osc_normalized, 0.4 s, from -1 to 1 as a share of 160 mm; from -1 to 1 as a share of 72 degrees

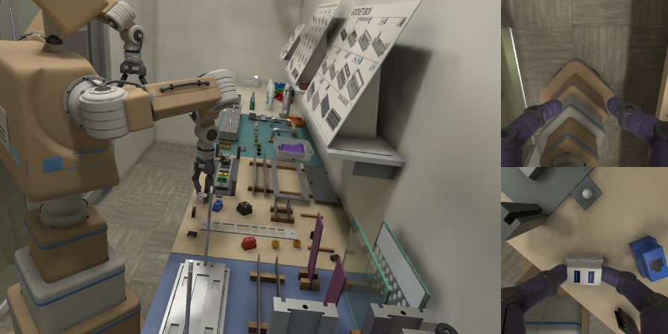R 416 -132 30, 1 -1 -100, -2 -100 1, 28, tips 0 -23 145, 0 22 146. L 346 237 282, 0 0 -100, 71 -70 0, 45, tips 0 31 146, 0 -31 146. Base. Camera -255 -967 627, 67 62 -40, 71 -69 12

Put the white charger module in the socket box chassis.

[-0.004, -0.001, 0.097, -0.001, 0.001, -0.007, 0.78, 0.000, 0.000, 0.000, 0.000, -0.009, 0.004, 0.000, 0.000, 0.000, 0.000, 0.000, 0.000, 0.28, 0.000, 0.000, 0.000, 0.000, 0.000, 0.000, 0.000, 0.000, 0.000]
